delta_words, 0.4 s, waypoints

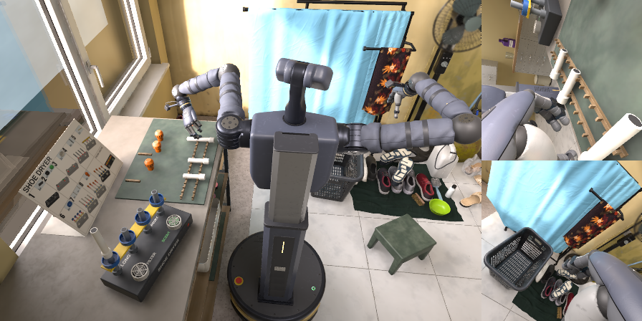R 670 853 1206, 0 100 0, 11 0 99, 96, tips 15 -12 123, 21 106 124, 4 106 125, -13 107 122, -28 104 102. L -222 1027 1255, 56 83 -7, 6 4 100, 34, tips 15 -22 124, 24 -71 125, 6 -71 125, -10 -40 66, -21 -39 60. Base. Camera 1113, -1 70 72, 100 1 0

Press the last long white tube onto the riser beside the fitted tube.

R right 0 L right 9 down 22 away 21 tipaway 2 cw 2 tipright 2 close 1t500500500i499500500m500500500r500500500l499500499 B500500500
